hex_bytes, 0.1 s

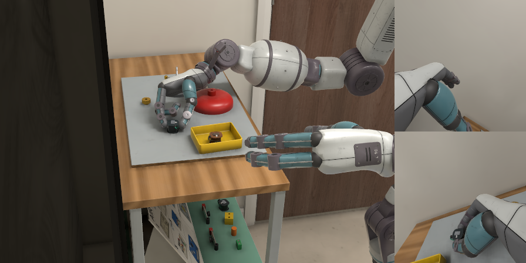R -62 652 1160, -7 57 -82, -100 -1 8, 13, tips 21 34 154, 23 79 155, 9 54 92. L 148 442 725, -63 33 70, 77 16 61, 119, tips 21 13 152, 30 -130 154, 6 -130 154. Base. Camera 684, 0 51 86, 100 0 0

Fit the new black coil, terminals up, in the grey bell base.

8097FF7FC800800800F977FF8337F48027CA7F48008047D4800800800800800800000800800800800800800800800800800800800
